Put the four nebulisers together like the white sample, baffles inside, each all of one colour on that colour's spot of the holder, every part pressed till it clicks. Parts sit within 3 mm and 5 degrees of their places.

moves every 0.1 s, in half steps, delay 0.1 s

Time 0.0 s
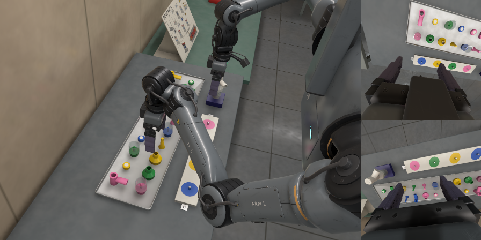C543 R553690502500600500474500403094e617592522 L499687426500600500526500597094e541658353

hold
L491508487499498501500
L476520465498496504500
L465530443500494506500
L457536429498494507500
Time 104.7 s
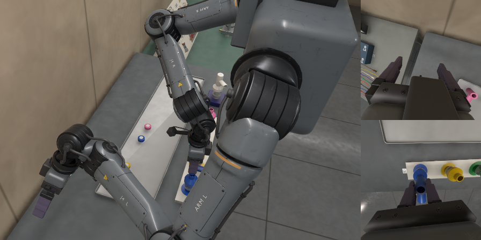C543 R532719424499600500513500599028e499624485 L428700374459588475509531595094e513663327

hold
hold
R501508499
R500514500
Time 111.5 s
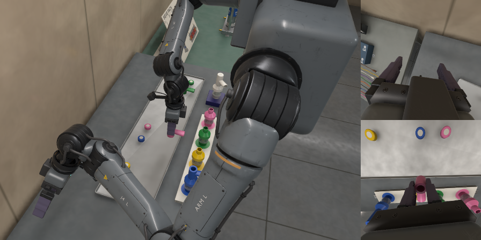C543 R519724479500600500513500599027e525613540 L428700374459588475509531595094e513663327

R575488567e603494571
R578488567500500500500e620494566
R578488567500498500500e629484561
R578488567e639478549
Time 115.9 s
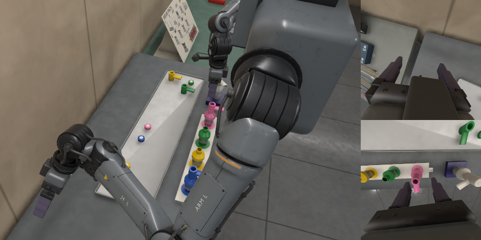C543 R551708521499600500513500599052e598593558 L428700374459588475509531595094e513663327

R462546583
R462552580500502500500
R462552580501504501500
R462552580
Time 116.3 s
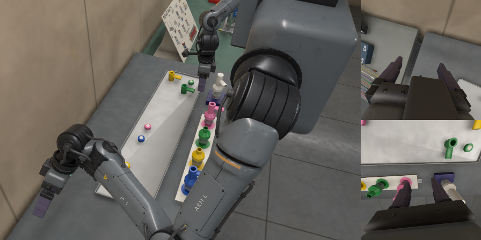C543 R543719539501600500514500599052e590597560 L428700374459588475509531595094e513662327

R464552582
R464554582500502500500
R462552578
R469546567501502501500
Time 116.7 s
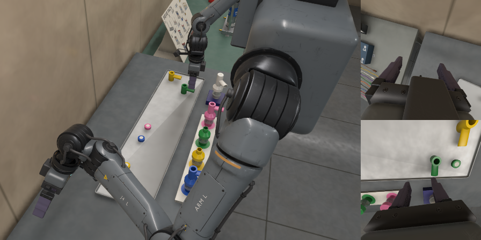C543 R535730557501600500516500599052e579603560 L428700374459588475509531595094e513662327

R475538553501502501500
R486528535
R491518519
R497508508
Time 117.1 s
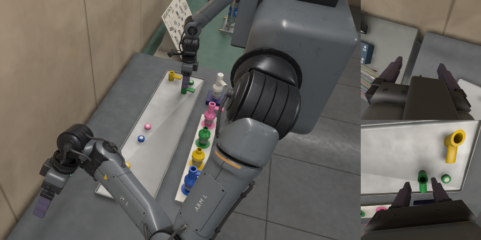C543 R530738567500600500517500599052e572607559 L428700374459588475509531595094e513662327

hold
R501500501
hold
R500504500500500500460
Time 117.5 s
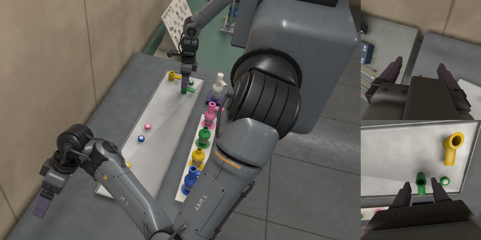C543 R529739568500600500517500599052e572607559 L428700374459588475509531595094e513662327

R500526500500500500460
R500544500500500500460
R499538499
R500520500
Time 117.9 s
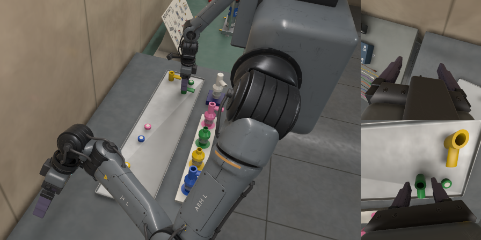C543 R529746568500600500517500599037e568612558 L428700374459588475509531595094e513662327

R501506501500500500463
hold
hold
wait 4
R502474496
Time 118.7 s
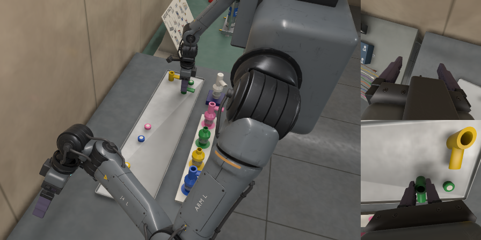C543 R529746568500600500517500599028e568612558 L428700374459588475509531595094e513662327

R505446487
R507426472
R509420451
R513428434500498500500
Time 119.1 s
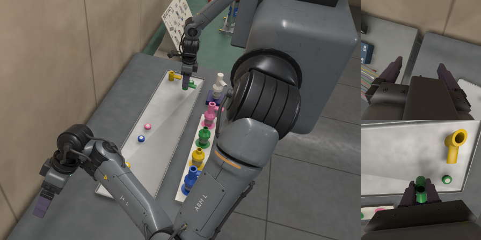C543 R530734564500600500517500599028e578603560 L428700374459588475509531595094e513663327

R516440420
R518454410499498499500
R520464406
R520472403
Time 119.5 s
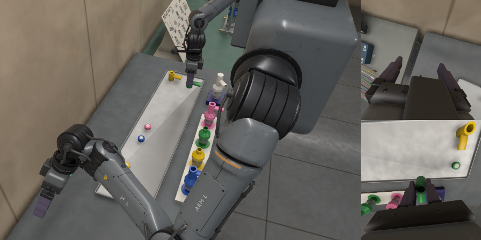C543 R534721546500600500516500599028e585599560 L428700374459588475509531595094e513663327

R522474402500498500500
R522476402
R522478402
R522478402499498499500e469512501
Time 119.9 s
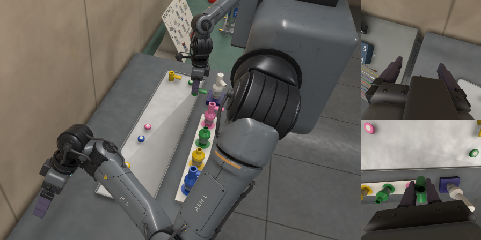C543 R539715521500600501515499599028e585600560 L428700374459588475509531595094e513662327

R520476400e456516502
R519478402e443524500
R523486401500498500500e427532497
R522496402
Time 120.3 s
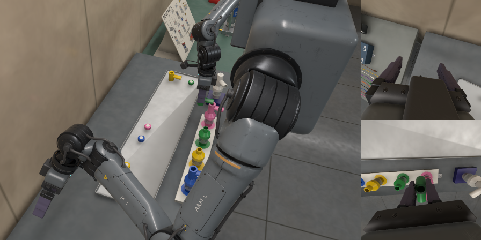C543 R543711502500600500514500599028e572605560 L428700374459588475509531595094e513663327

R519508405
R516528423499498499500
R511540450
R507536475
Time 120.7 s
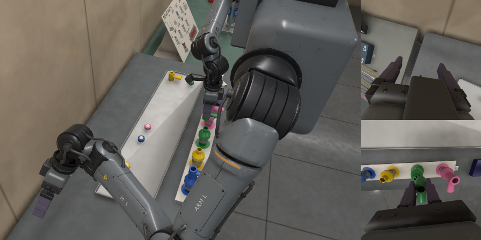C543 R547715484500600500512500599028e554617553 L428700374459588475509531595094e513662327

R503524492
R500512500
hold
hold
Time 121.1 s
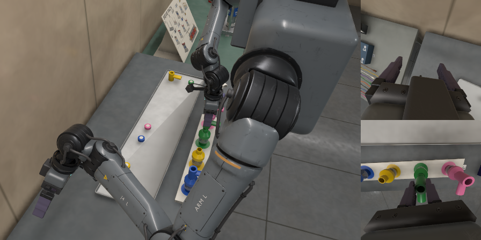C543 R548719482500600500512500599028e554619553 L428700374459588475509531595094e513663327

R500500500
R500502500
R500506500
R500512500
R500516500
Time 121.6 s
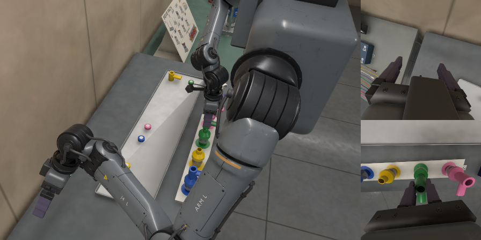C543 R548720482500600500512500599028e554620552 L428700374459588475509531595094e513663327

R500516500
R500514500
R500516500
R500516500
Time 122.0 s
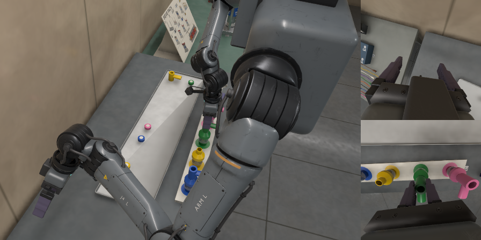C543 R548723482500600500512500599028e555621552 L428700374459588475509531595094e513662327

R500516500
R501518499
R501514499
R500512500
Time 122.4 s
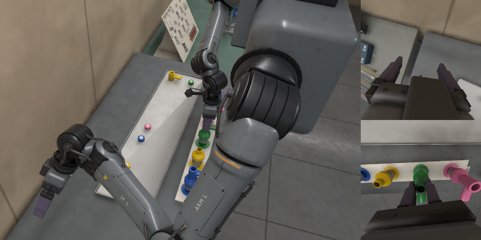C543 R548725482500600500512500599028e555622552 L428700374459588475509531595094e513662327

hold
hold
R500506500500500500525
R501502499
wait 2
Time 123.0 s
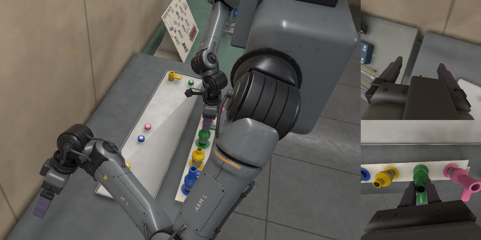C543 R548725482500600500512500599028e555622552 L428700374459588475509531595094e513663327

hold
hold
R499498501
hold
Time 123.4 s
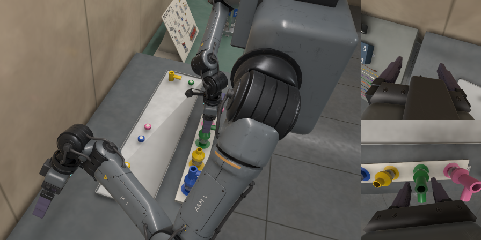C543 R548725482500600500512500599052e555622552 L428700374459588475509531595094e513663327

hold
hold
R500470503e494484505
R498440507e495470510
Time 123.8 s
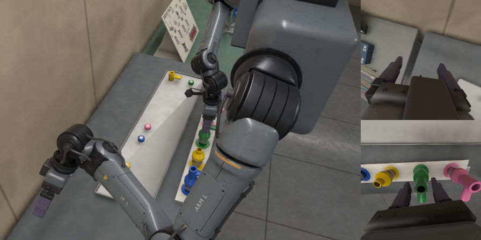C543 R548720482500600500512500599052e555620552 L428700374459588475509531595094e513663327

R493420520e506454519
R490416536500502500500e529440525
R480440564
R475474588
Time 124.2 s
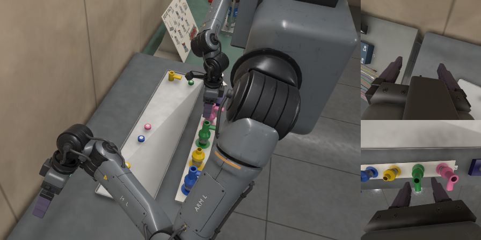C543 R545706490499600500513500599052e562608558 L428700374459588475509531595094e513663327

R470506598
R469526599500502500500
R469532599
R470532598
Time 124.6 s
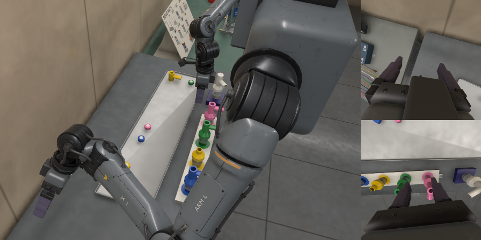C543 R538710512500600500514500599052e580600560 L428700374459588475509531595094e513663327

R470532598
R470532598501502501500
R470532598
R470534598500502500500
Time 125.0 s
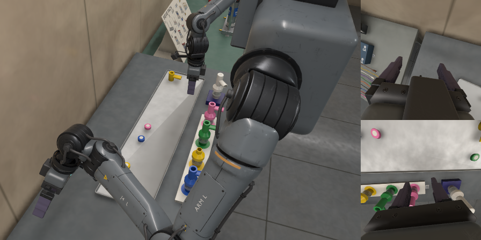C543 R531718536500600500515500599052e582599560 L428700374459588475509531595094e513663327

R467532598
R469532596e470506500
R470532598
R469532599503502500500
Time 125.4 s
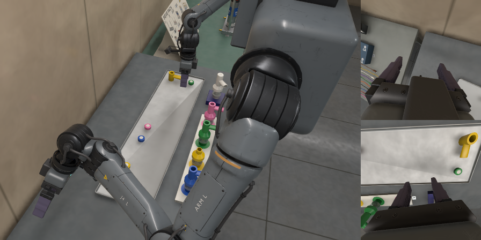C543 R525724555500600499515501599052e576601560 L428700374459588475509531595094e513662327

R471534596
R470532595
R469532596500502500500
R469532596
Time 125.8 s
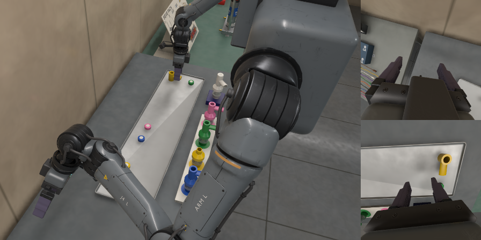C543 R518732577500600500516500599052e565607559 L428700374459588475509531595094e513662327

R475530582
R481526566
R488520546
R493514525
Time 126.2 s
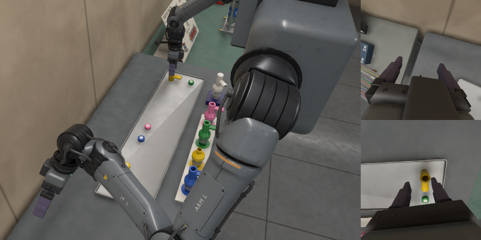C543 R514738591500600499517501599052e553616554 L428700374459588475509531595094e513662327

R497508511
hold
hold
hold
R500524500
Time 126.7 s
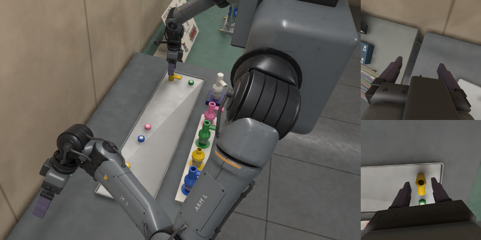C543 R513739593500600500517500599052e552617553 L428700374459588475509531595094e513662327

R500546500
R500540497
R500520500
hold
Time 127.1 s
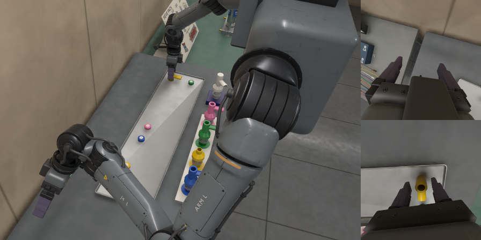C543 R513746593500600500517500599052e548624548 L428700374459588475509531595094e513662327

hold
hold
hold
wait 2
R500502500500500500460
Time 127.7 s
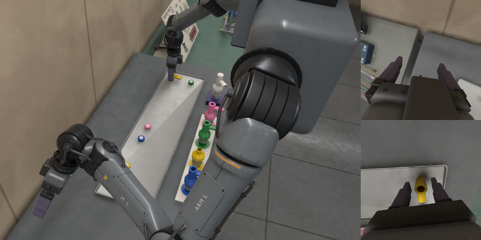C543 R513746593500600500517500599052e548625548 L428700374459588475509531595094e513662327

R500502500500500500460
R500500500500500500460
hold
hold
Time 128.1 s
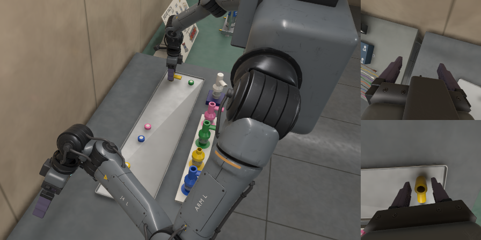C543 R513746593500600500517500599046e548625548 L428700374459588475509531595094e513662327

R500500500500500500460
R500500500500500500468
hold
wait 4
R505480479
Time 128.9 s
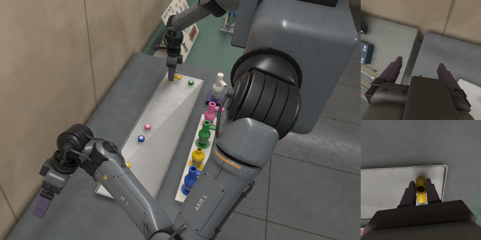C543 R513746593500600500517500599028e548625548 L428700374459588475509531595094e513662327

R509462454
R515454430e562430544
R517460406e561440534
R519466393e557456524
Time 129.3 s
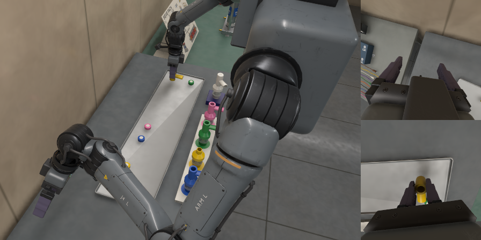C543 R516739581500600501517499599028e561611557 L428700374459588475509531595094e513663327

R521470392e549468515
R519472393
R520474395499498499500
R520474395
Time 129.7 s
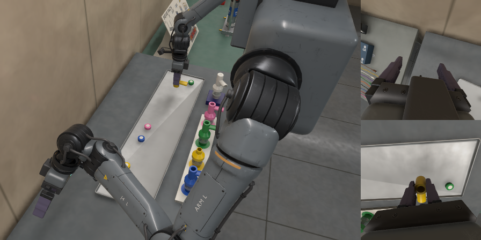C543 R521731555500600501516499599028e570606559 L428700374459588475509531595094e513663327

R519474393
R519474393
R522474393499498501500
R522474393
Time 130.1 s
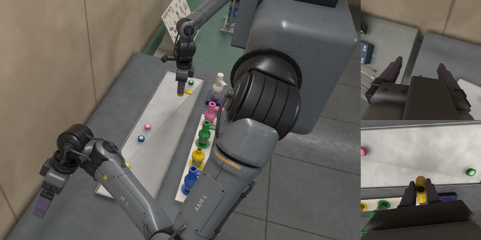C543 R525725531500600500515500599028e572605560 L428700374459588475509531595094e513663327

R520474395e476504497
R518474395
R520474395
R522474393500498497500
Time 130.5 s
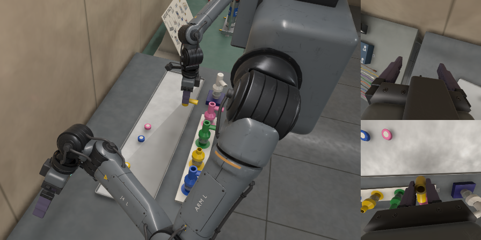C543 R529720511499600500515500599028e566607559 L428700374459588475509531595094e513663327

R519474393
R519474393
R522474393e403540459
R520476395500498500500e389542441
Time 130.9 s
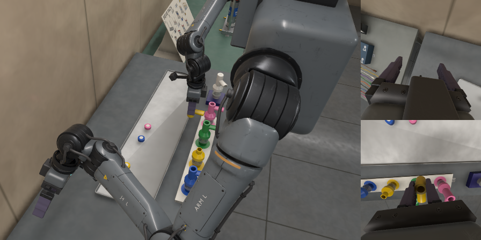C543 R534714487500600500514500599028e548616552 L428700374459588475509531595094e513662327

R519480393e368538417
R521492389e351528390
R519504396e363522370
R515522419e402516386
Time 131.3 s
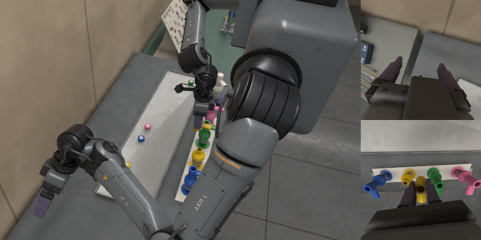C543 R538711464500600500513500599028e518622529 L428700374459588475509531595094e513662327

R514538444e446518422
R507538472
R502528490
R501514499
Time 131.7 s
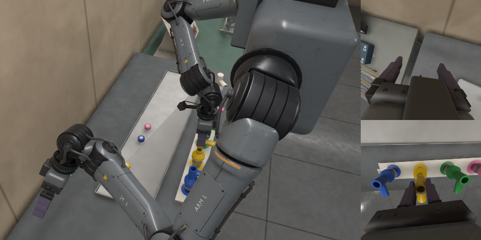C543 R540719453500600501513499599028e512627518 L428700374459588475509531595094e513663327

hold
hold
hold
R499506501500498500500
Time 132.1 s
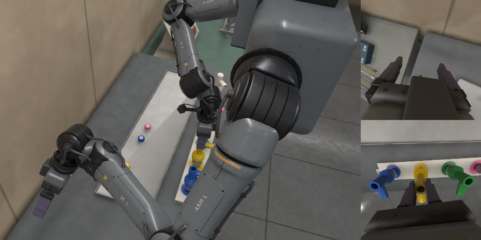C543 R540719453500600500513500599028e512627518 L428700374459588475509531595094e513663327

R499512501
R500516500
R500516500
R500514500
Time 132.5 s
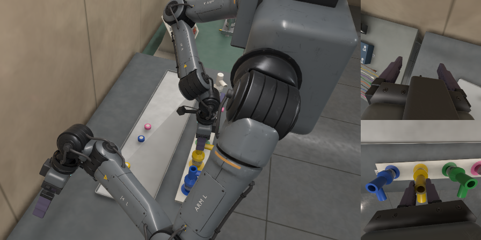C543 R540722453500600500512500599028e514628519 L428700374459588475509531595094e513663327

R500514500
R500516500
R500516500
R500518500
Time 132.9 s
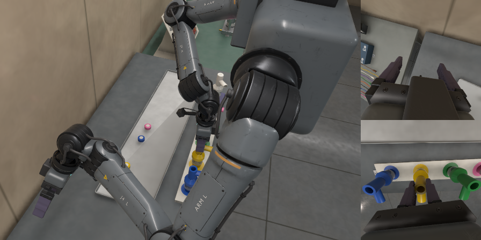C543 R540725453500600500512500599028e515629519 L428700374459588475509531595094e513663327

R500514500
R500512500
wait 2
R500506500500500500525
R500502500
R500500500
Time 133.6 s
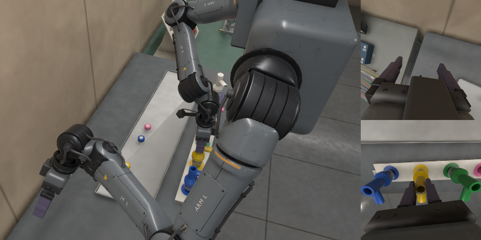C543 R540725453500600500512500599038e515630519 L428700374459588475509531595094e513663327

hold
hold
hold
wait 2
R499472501
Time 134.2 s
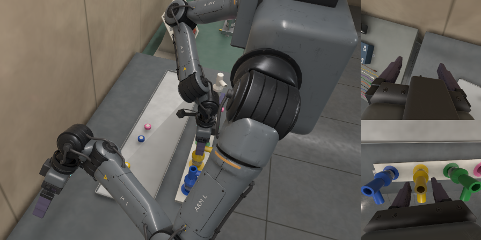C543 R540725453500600500512500599053e515630519 L428700374459588475509531595094e513663327

R493446504500502500500
R470438514500504500500
R449448527500506500500
R432484538500506500500
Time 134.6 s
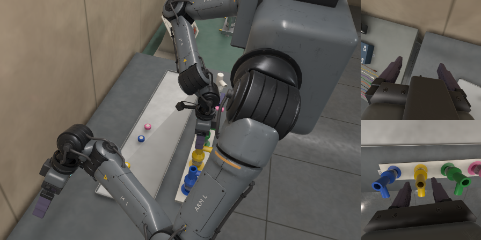C543 R536714455500600500514500599053e513620523 L428700374459588475509531595094e513663327

R424522542500506500500e525472545
R423544540500508500500
R422550539500506500500
R423552540500506500500
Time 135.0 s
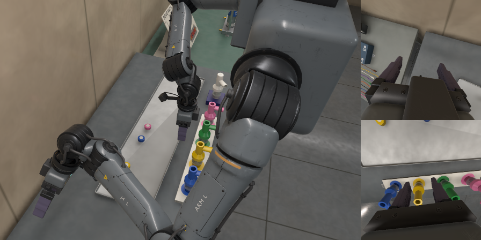C543 R517721465500600500520500598053e518617531 L428700374459588475509531595094e513663327

R423550540500506500500
R424550542500506500500
R425552539499508501500
R425552539500508503500e494510487
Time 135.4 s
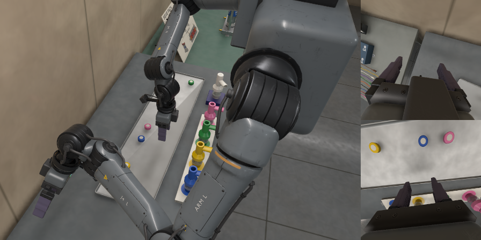C543 R500732474501600500525500597053e519619532 L428700374459588475509531595094e513663327

R427550539501506501500
R435544532500506500500
R451536526
R469528517
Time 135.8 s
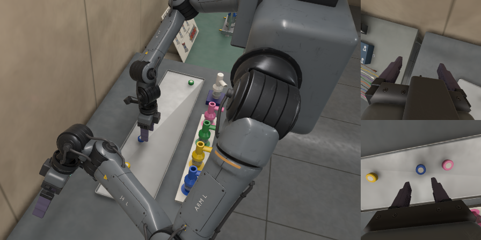C543 R487741481501600500529500596053e517622527 L428700374459588475509531595094e513662327

R481518509500502503500
R493508504
R499502501
hold
